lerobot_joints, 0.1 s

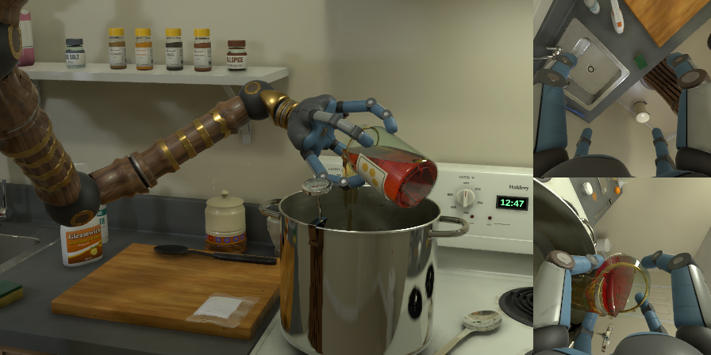R joints -20 43 62 103 80 68 -79, 516 -727 389, -37 -89 -26, -78 14 61, 90, tips 0 -57 179, 56 3 178, -2 53 178, -56 -2 179. L joints 52 106 -72 112 -68 100 -25, 589 199 545, 0 0 -100, 0 -100 0, 195, tips 0 110 179, 110 0 179, 0 -110 179, -110 0 179. Torso joints 549. Camera -671 -892 651, 92 29 -25, 29 -96 -1
{"right_j1.pos": -19.6, "right_j2.pos": 42.8, "right_j3.pos": 61.8, "right_j4.pos": 103.4, "right_j5.pos": 79.8, "right_j6.pos": 68.1, "right_j7.pos": -79.2, "right_grip.pos": 46, "right_thumb_x.pos": 0.0, "right_thumb_y.pos": -56.9, "right_thumb_z.pos": 178.8, "right_index_x.pos": 56.2, "right_index_y.pos": 3.0, "right_index_z.pos": 178.4, "right_middle_x.pos": -2.4, "right_middle_y.pos": 53.1, "right_middle_z.pos": 177.9, "right_ring_x.pos": -55.8, "right_ring_y.pos": -1.9, "right_ring_z.pos": 178.5, "left_j1.pos": 51.5, "left_j2.pos": 105.9, "left_j3.pos": -71.9, "left_j4.pos": 112.3, "left_j5.pos": -68.3, "left_j6.pos": 99.9, "left_j7.pos": -24.8, "left_grip.pos": 100, "left_thumb_x.pos": 0.0, "left_thumb_y.pos": 109.8, "left_thumb_z.pos": 178.8, "left_index_x.pos": 109.8, "left_index_y.pos": 0.0, "left_index_z.pos": 178.8, "left_middle_x.pos": 0.0, "left_middle_y.pos": -109.8, "left_middle_z.pos": 178.8, "left_ring_x.pos": -109.8, "left_ring_y.pos": 0.0, "left_ring_z.pos": 178.8, "t1.pos": 549.3}

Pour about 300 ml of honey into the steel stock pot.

{"right_j1.pos": -19.6, "right_j2.pos": 40.8, "right_j3.pos": 60.7, "right_j4.pos": 102.4, "right_j5.pos": 76.8, "right_j6.pos": 67.6, "right_j7.pos": -77.6, "right_grip.pos": 39, "right_thumb_x.pos": 0.0, "right_thumb_y.pos": -28.9, "right_thumb_z.pos": 169.9, "right_index_x.pos": 24.0, "right_index_y.pos": -0.2, "right_index_z.pos": 166.5, "right_middle_x.pos": -0.1, "right_middle_y.pos": 21.4, "right_middle_z.pos": 165.9, "right_ring_x.pos": -19.4, "right_ring_y.pos": 0.3, "right_ring_z.pos": 165.5, "left_j1.pos": 51.6, "left_j2.pos": 105.9, "left_j3.pos": -71.9, "left_j4.pos": 112.4, "left_j5.pos": -68.3, "left_j6.pos": 99.9, "left_j7.pos": -24.8, "left_grip.pos": 100, "left_thumb_x.pos": 0.0, "left_thumb_y.pos": 109.8, "left_thumb_z.pos": 178.8, "left_index_x.pos": 109.9, "left_index_y.pos": 0.0, "left_index_z.pos": 178.8, "left_middle_x.pos": 0.0, "left_middle_y.pos": -109.9, "left_middle_z.pos": 178.8, "left_ring_x.pos": -109.9, "left_ring_y.pos": 0.0, "left_ring_z.pos": 178.8, "t1.pos": 549.9}
